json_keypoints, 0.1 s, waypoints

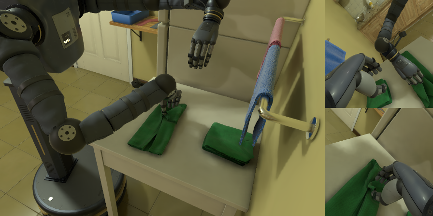R 503 -53 864, 1 9 -100, 9 99 9, 29, tips 15 25 124, 21 69 125, 4 69 125, -13 69 122, -27 71 109. L 597 -44 1076, -4 -8 -100, 31 95 -9, 35, tips 15 -22 124, 21 -72 126, 4 -72 125, -12 -73 122, -27 -75 110. Base. Camera 571 -769 1422, -9 79 -61, 99 14 4
{"right": {"points": [502.7, -64.1, 983.9, 501.1, -77.8, 862.2, 505.5, -28.9, 866.6], "thumb": [14.6, 24.5, 124.0], "index": [21.3, 68.8, 125.3], "middle": [4.1, 68.9, 125.2], "ring": [-12.6, 69.4, 121.7], "little": [-27.0, 71.4, 109.1]}, "left": {"points": [601.9, -33.8, 1195.3, 605.9, -17.5, 1073.3, 589.0, -69.9, 1078.2], "thumb": [14.6, -21.8, 124.3], "index": [21.2, -72.1, 125.5], "middle": [4.0, -72.0, 125.2], "ring": [-12.4, -72.7, 121.9], "little": [-27.4, -74.5, 109.6]}, "base": [0.0, 0.0, 0.000]}

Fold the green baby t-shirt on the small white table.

{"right": {"points": [500.9, -63.9, 991.8, 498.7, -80.6, 870.2, 504.4, -29.3, 874.1], "thumb": [14.7, 24.1, 124.1], "index": [21.4, 70.4, 125.3], "middle": [4.1, 70.4, 125.2], "little": [-27.0, 73.1, 109.1]}, "left": {"points": [601.7, -33.8, 1194.7, 605.8, -17.2, 1072.7, 588.8, -70.2, 1077.7], "thumb": [14.8, -21.7, 124.3], "index": [20.5, -71.9, 125.5], "middle": [4.1, -72.1, 125.2], "ring": [-12.4, -72.1, 121.8], "little": [-27.3, -74.7, 109.6]}, "base": [0.0, 0.0, 0.001]}
